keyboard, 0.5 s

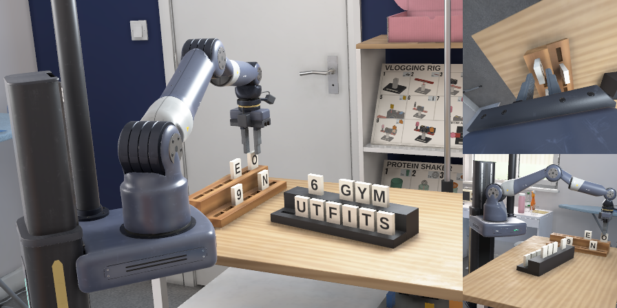R 22 548 2166, 0 100 -1, 85 0 -53, 26. Base. Camera 1472, -2 25 97, 100 7 0

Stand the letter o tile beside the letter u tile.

> d1 f18 x26
